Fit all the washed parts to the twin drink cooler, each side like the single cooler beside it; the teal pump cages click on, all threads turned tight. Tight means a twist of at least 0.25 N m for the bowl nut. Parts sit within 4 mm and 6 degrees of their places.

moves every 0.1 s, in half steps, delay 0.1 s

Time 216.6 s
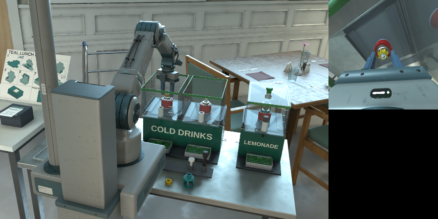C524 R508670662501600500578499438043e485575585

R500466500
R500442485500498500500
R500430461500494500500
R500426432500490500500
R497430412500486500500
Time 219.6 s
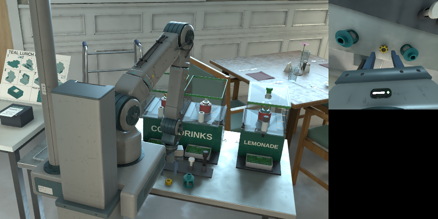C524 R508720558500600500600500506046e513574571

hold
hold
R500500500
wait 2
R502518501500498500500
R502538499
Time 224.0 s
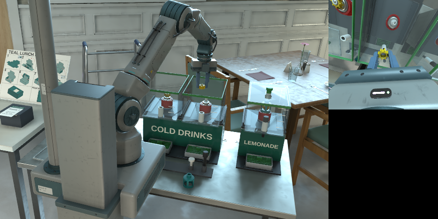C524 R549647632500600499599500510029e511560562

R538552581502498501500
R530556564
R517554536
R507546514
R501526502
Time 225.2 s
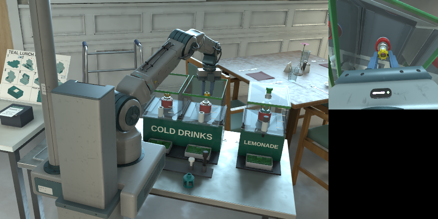C524 R556663648500600500599500511029e516581573

R500518500
R498516499
hold
R500502500
hold
R500504500
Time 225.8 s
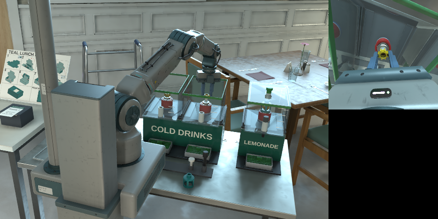C524 R556665648500600500599500511029e516581573

R500512500
R500518500
R500518500
hold
hold
R500526500
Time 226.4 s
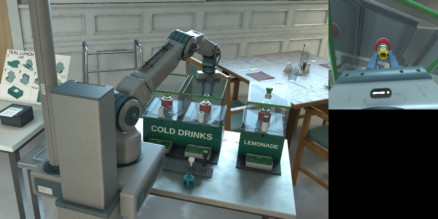C524 R556666648501600501599499511029e516582574

R500538500
R500546500
R502546501
R502528499
R501508498
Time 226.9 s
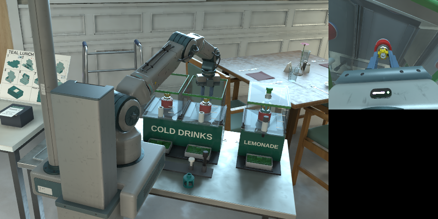C524 R556670648501600501599499511029e516584574

R501504498
hold
hold
R500504500498500499514
hold
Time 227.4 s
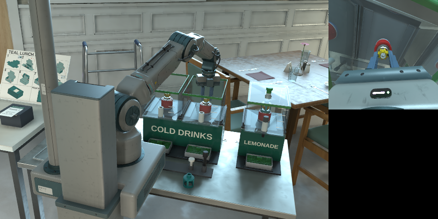C524 R556670648501600500599499511043e516583574

hold
hold
R501486498
R501466498
R497444487500502500500
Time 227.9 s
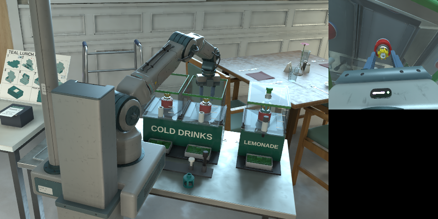C524 R556668648501600500599499511043e516582574

R489430464500504500500
R482426437500506500500
R475430415500508500500
R472438403499508502500
R471444399499508502500
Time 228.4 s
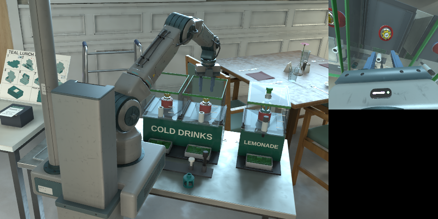C524 R552651632501600500600499506043e511559560

R470452395499510502492
R467462390500512500500
R467486390498514499500
R469516392498514501500
R471546399498512501500
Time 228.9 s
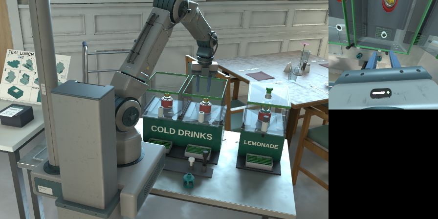C524 R544644604501600500600499495035e502540542

R475568408499512502500
R477580417500512500500
R479588424500512500500
R480592426498510499500
R480594428499510502500
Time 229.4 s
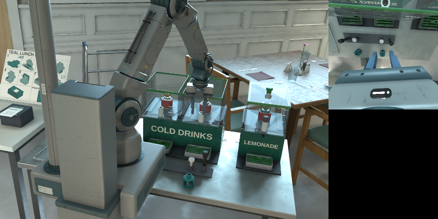C524 R538664583500600500599500485035e503538538

R479594430499510502500
R479592430500510500500
R480594428500510500500
R479594430500510500500
R483596433500508500500
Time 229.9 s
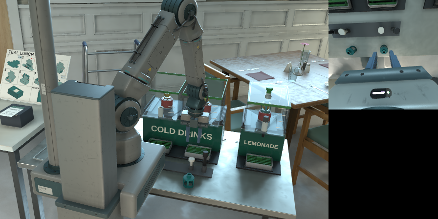C524 R532691563500600500597500476035e513547543

R483598441500508500500
R487592455
R493576473500504500500
R497550487
hold
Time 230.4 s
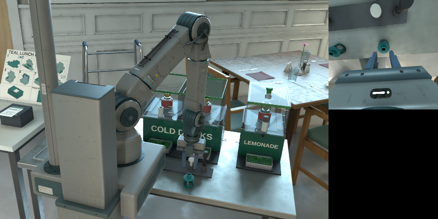C524 R530709555499600500596501472035e525562551

R500504500
hold
hold
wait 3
R500512500
R502526501
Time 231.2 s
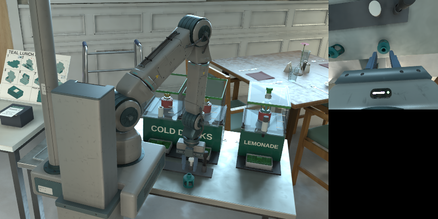C524 R530710555500600500596500472035e525564551

R502534499
R502534499
R501530498
R500526500
R500516500
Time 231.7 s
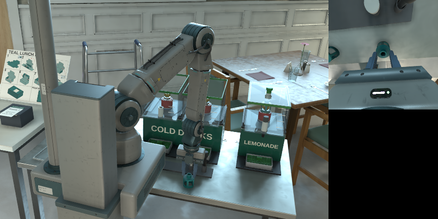C524 R530718555500600500596500472035e529571555

hold
hold
R500500500500500500465
hold
hold
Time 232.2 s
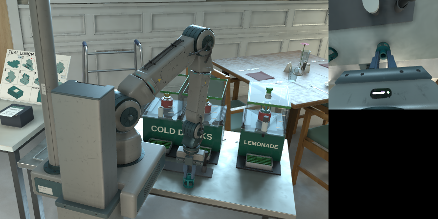C524 R530719555500600500596500472020e529572555

hold
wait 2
R500476500
R499448502
R503416513
R506400524
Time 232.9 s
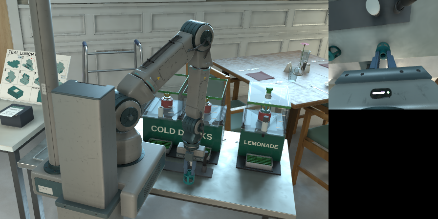C524 R530710556500600500596500472020e525563551

R511392536
R513394545
R515398552
R514400556
R516400556
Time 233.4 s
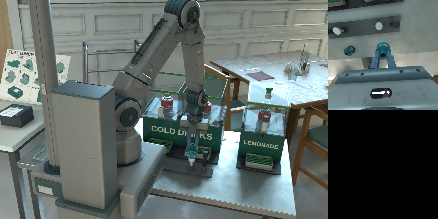C524 R534684567500600500596500472020e510544541

R515400558
R515400558
R515400558
R518400557
R517400559
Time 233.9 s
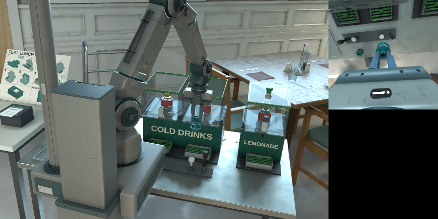C524 R538658582500600500596500472020e499535535

R517404560
R518408565
R521416574
R525428585
R528452597
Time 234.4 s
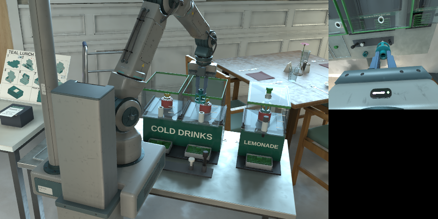C524 R543635600500600500596501472020e497535537

R530478605
R531504610
R531522610
R531534608
R532540606
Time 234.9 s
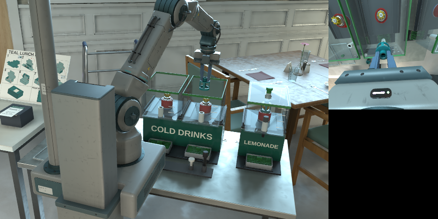C524 R550636627499600500596501472020e506551556

R530546603
R528552595
R523552570
R513544543
R507524520
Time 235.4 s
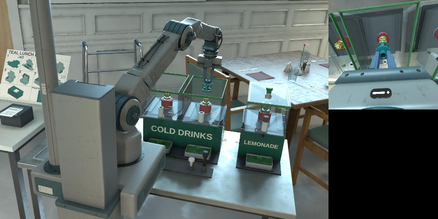C524 R556648647500600500596500472020e512574572

R502510507
hold
hold
hold
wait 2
R498518499
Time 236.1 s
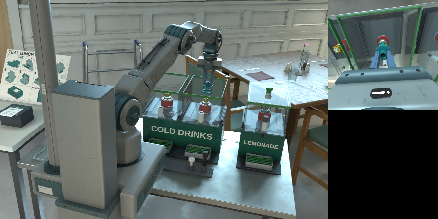C524 R556649648500600500596500472020e512576573

R498536499
R498542499
R500532500
R501528498
R501532498
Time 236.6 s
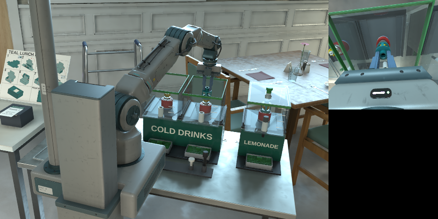C524 R556658648500600500596500472020e513578574

R500534500
R500530500
R500518500
hold
R500502500499500498500
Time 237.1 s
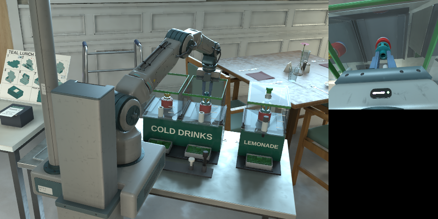C524 R556663648500600500596500472020e513580575

R500502500
hold
R500504500
R500512500
R500522500500500500500
R500532500
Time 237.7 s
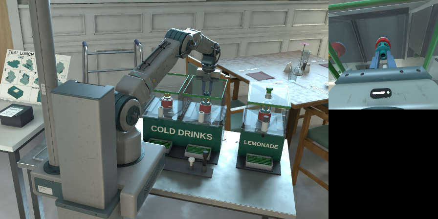C524 R556663648501600500596499472020e513580575

R500542500
hold
hold
R501530498
R501520498
R501512498
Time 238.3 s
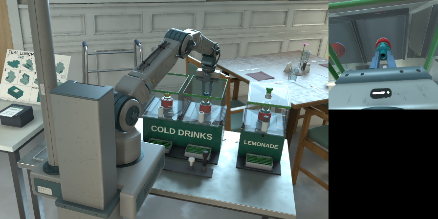C524 R556664648501600501596499472020e513580575

R501506498
R501504498
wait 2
R501500498
R501496498
hold
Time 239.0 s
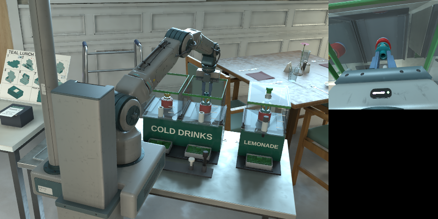C524 R556664648501600501596499472020e513580574

hold
R500496500498500501513
hold
hold
hold
